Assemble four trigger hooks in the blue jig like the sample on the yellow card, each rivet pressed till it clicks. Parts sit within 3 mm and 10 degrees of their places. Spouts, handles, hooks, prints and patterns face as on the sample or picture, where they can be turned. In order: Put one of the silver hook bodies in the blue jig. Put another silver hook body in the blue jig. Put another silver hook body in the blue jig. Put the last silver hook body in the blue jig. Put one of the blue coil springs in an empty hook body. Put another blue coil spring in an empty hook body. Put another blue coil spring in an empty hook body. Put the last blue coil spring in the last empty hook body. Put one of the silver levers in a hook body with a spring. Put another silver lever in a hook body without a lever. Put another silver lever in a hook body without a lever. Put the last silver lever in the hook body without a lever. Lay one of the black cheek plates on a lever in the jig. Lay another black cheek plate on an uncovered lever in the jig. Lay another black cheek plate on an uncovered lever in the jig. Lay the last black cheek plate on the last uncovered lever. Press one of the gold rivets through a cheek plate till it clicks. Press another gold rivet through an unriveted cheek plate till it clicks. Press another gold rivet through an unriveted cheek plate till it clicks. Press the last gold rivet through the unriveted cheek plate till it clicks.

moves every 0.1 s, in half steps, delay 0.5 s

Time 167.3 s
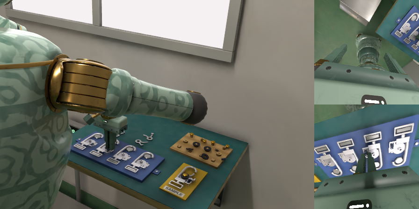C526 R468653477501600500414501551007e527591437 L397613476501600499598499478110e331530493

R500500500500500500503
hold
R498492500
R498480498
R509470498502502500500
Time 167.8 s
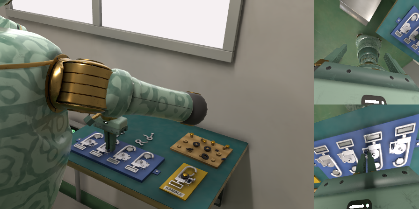C526 R468654477501600500414501551007e527591437 L397613476501600499598499478110e331530493

R523468499502504500500
R547474498502508498505
R578480496502514498500
R600488492502518498500
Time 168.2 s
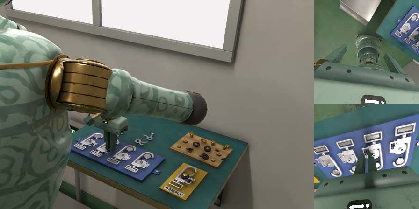C526 R468653477501600500414501551010e527591437 L397613476501600499598499478110e331530493

R610494492503518496500
R611498494503518496500
R611500494503520496500
R612500492505520495500
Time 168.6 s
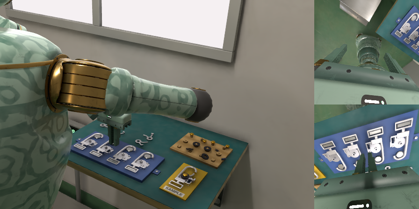C526 R473647477502600502416500554013e531587434 L396613476501600499598499478110e331530493

R612498492505518495500
R612498492503518495500
R611500494503520496500
R611500494503520496500
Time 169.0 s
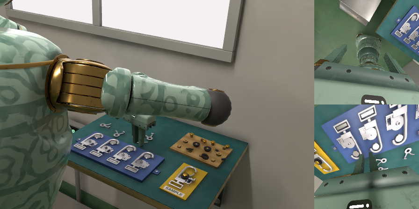C526 R496646476503600503423500564015e539581418 L397613476501600499598499478110e331530493

R612498492503520495500
R612498492503520495500
R611498494503518495500
R609500494503518495500
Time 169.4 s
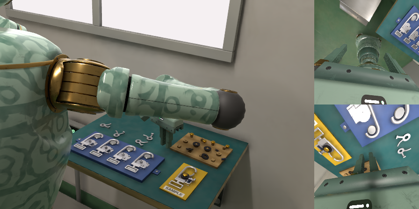C526 R519646474507600505433501574015e543576406 L397613476501600499598499478110e331530493

R604504493503518495500
R587506495503516495500
R562510498501510496500
R535512499501506496500
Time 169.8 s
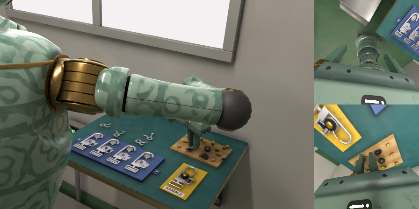C526 R543646473510599506445501583015e543573400 L397613476501600500598499478110e331530493

R513514498
R500512500
hold
hold
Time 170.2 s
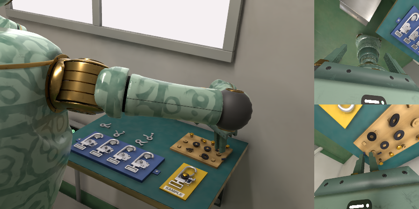C526 R565647472514599506456500590015e543573400 L397613476501600500598499478110e331530493

hold
hold
hold
hold
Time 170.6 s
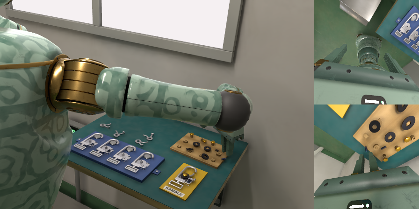C526 R569649472515599506458501591015e543575401 L397613476501600500598499478110e331530493

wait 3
R500514500e500498508
R500528500
R500528500
R498520498
R498508500
hold
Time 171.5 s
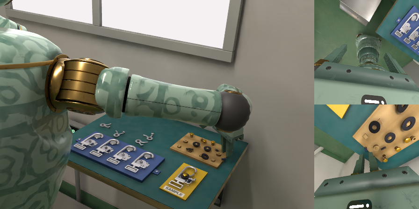C526 R569650472515599506458501591015e543575401 L397613476501600500598499478110e331530493

hold
R500500498500500500492
hold
hold
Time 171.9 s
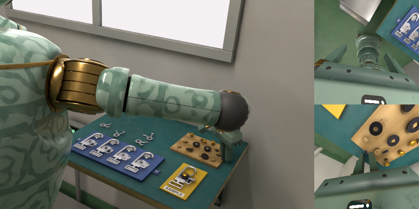C526 R569655472515599506458501591015e543576403 L397613476501600499598499478110e331530493

R500498500
hold
hold
hold
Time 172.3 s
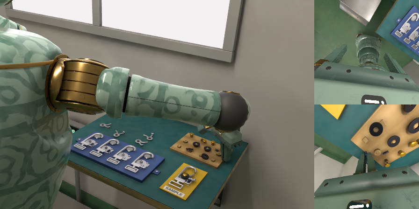C526 R569656472515599506458501591007e543576403 L397613476501600500598499478110e331530493

R498486500
R496472499
R484460497500496500500
R468458497500494500500
R439464498500488500500
R415476495500482500500
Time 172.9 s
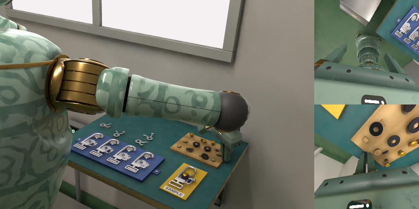C526 R569655472515599506458501591007e543576403 L397613476501600499598499478110e331530493

R399488494500480502500
R391496492500478502500
R391500492500478502500
R391502492500478500500
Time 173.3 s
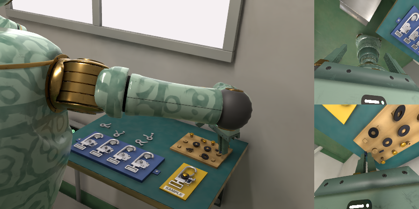C526 R566648472515599507456501590007e543573400 L397613476501600500598499478110e331530493

R389502494500478500500
R391500494498478502500
R391500494498478502500
R391500492500478502500
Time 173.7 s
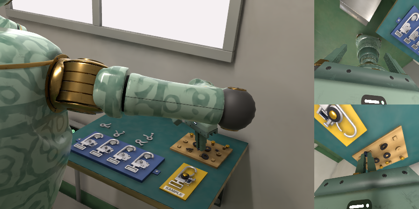C526 R543645470514599509442501581007e544571396 L397613476501600499598499478110e331530493

R391500492500476502500
R393500494500478500500e491524553
R395506495500478500500
R403510494500480500500
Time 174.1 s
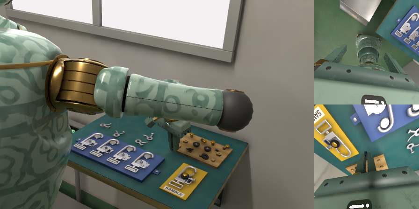C526 R520645469513599511430501571007e543573399 L397613476501600499598499478110e331530493

R428518493500486502500
R454524497500490502500
R478524498
R492520498
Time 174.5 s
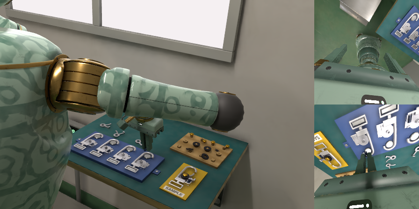C526 R497645468511598514419501559007e542578407 L397613476501600500598499478110e331530493

hold
R500502500
hold
R500500500
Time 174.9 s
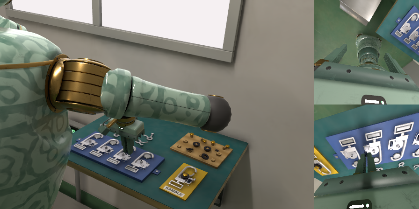C526 R484649467509599514414501550007e538585417 L397613476501600500598499478110e331530493

hold
R500502500
R500502500500502500500
R500504500
R500504498
R500506498
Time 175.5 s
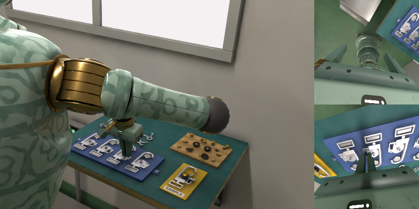C526 R484652467509599514414500550007e537586418 L397613476501600499598499478110e331530493

R500506498
hold
hold
hold
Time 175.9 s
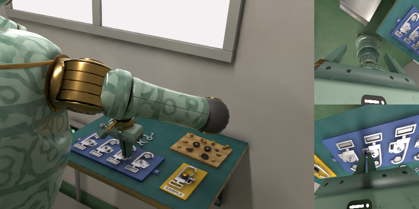C526 R484652467509599514414500551007e537587418 L397613476501600499598499478110e331530493

R498498500500500500503
hold
R500492500
R500480500
R502472500500506500500
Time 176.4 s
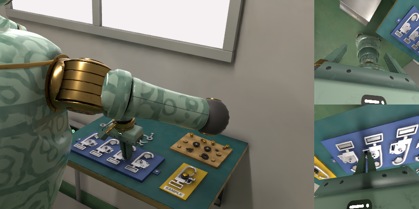C526 R484653467509599514414500551007e537587418 L397613476501600499598499478110e331530493

R508470502500516500500
R520476504498534500500
R531482506498554502503
R537488508500568502500
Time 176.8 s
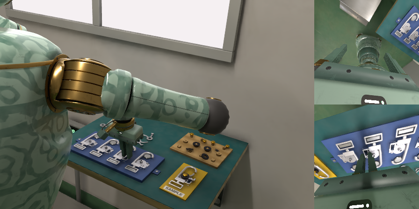C526 R484652467509599514414500551010e537587418 L397613476501600499598499478110e331530493

R541494508500576502500
R543498509498578502500
R543500509498580502500
R543500509500580502500
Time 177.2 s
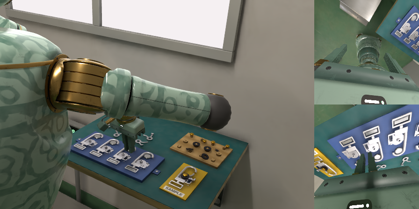C526 R486647467511599512424500566010e538584418 L397613476501600500598499478110e331530493

R543498509502578502500
R543498509502578502500
R543500509500578502500
R543500509500578502500
